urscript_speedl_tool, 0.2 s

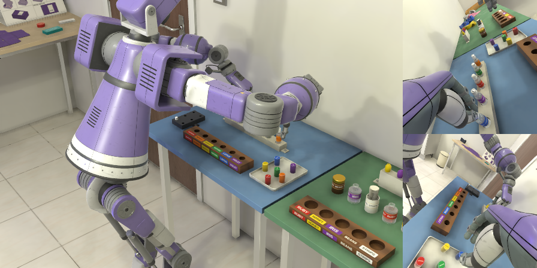R 225 874 1475, 0 100 0, -55 0 83, 26, tips 15 26 124, 23 67 125, 6 67 125, -10 40 66. L 124 951 1818, 1 100 0, -85 1 52, 0, tips 16 -40 124, 23 -52 125, 6 -55 126, -10 -40 63. Base. Camera 1868, -2 51 86, 100 3 0

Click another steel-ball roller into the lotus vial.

speedl(in_tool([0.000, 0.000, 0.000, 0.00, 0.00, 0.00]), a=5) # right
rq_move(187) # right
set_thumb([0.000, 0.000, 0.000]) # right
set_index([0.000, 0.000, 0.000]) # right
set_middle([0.000, 0.000, 0.000]) # right
set_ring([0.000, 0.000, 0.000]) # right
speedl(in_tool([-0.004, 0.006, 0.025, 0.00, 0.00, 0.00]), a=5) # left
rq_move(255) # left
set_thumb([-0.005, 0.011, 0.000]) # left
set_index([0.002, -0.007, -0.003]) # left
set_middle([0.002, -0.006, 0.001]) # left
set_ring([0.000, 0.000, -0.005]) # left
set_base([0.000, 0.000, 0.00])
